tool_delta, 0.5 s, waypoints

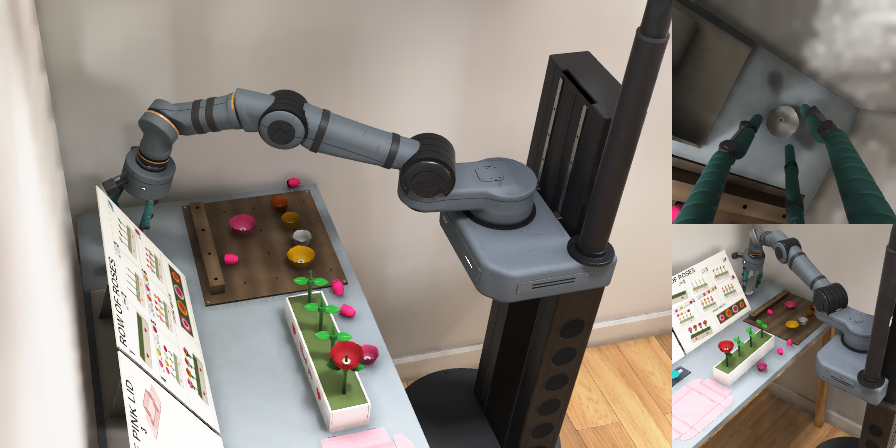R -375 1280 1514, -30 95 1, -95 -30 4, 68. Base. Camera 1332, 3 63 77, 100 -5 0

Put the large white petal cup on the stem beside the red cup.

R500497537500500500500 B500500500
